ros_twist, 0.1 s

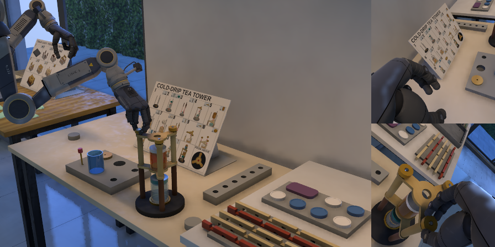R 432 -481 265, 1 0 -100, 19 -98 0, 19, tips 16 29 124, 24 62 125, 6 65 124, -10 43 56, -22 42 51. L 463 159 396, -24 -35 -91, -82 58 0, 32, tips 15 -24 124, 24 -70 125, 6 -70 125, -10 -40 66, -21 -39 60. Base. Camera -240 -1643 772, 56 76 -35, 80 -60 -2

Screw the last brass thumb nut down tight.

right_twist: {linear: {x: -0.004, y: -0.007, z: 0.000}, angular: {x: 0.01, y: -0.02, z: -1.94}}
right_gripper: {position: 0.004}
right_thumb: {thumb_x: 0.000, thumb_y: 0.000, thumb_z: 0.000}
right_index: {index_x: 0.000, index_y: 0.000, index_z: 0.000}
right_middle: {middle_x: 0.000, middle_y: 0.000, middle_z: 0.000}
right_ring: {ring_x: 0.000, ring_y: 0.000, ring_z: 0.000}
right_little: {little_x: 0.000, little_y: 0.000, little_z: 0.000}
left_twist: {linear: {x: 0.000, y: 0.000, z: 0.000}, angular: {x: 0.00, y: 0.00, z: 0.00}}
left_gripper: {position: 0.032}
left_thumb: {thumb_x: 0.000, thumb_y: 0.000, thumb_z: 0.000}
left_index: {index_x: 0.000, index_y: 0.000, index_z: 0.000}
left_middle: {middle_x: 0.000, middle_y: 0.000, middle_z: 0.000}
left_ring: {ring_x: 0.000, ring_y: 0.000, ring_z: 0.000}
left_little: {little_x: 0.000, little_y: 0.000, little_z: 0.000}
cmd_vel: {linear: {x: 0.000, y: 0.000}, angular: {z: 0.00}}
